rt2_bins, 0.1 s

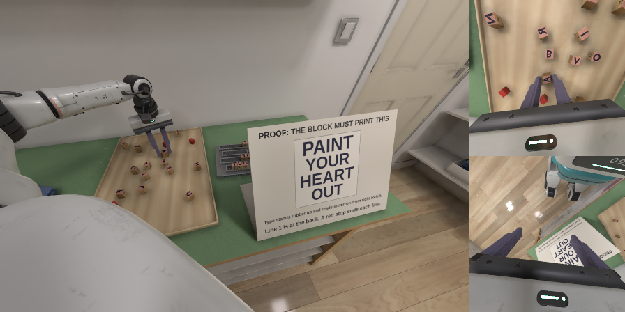R 343 -146 377, 0 0 -100, 0 100 0, 128. L 393 567 30, 1 0 -100, -91 42 0, 30. Base. Head 34 43. Camera 139 46 463, 61 41 -68, 56 -83 0

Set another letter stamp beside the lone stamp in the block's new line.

0 128 128 128 128 128 128 0 128 128 128 128 128 128 255 128 128 128 128 128
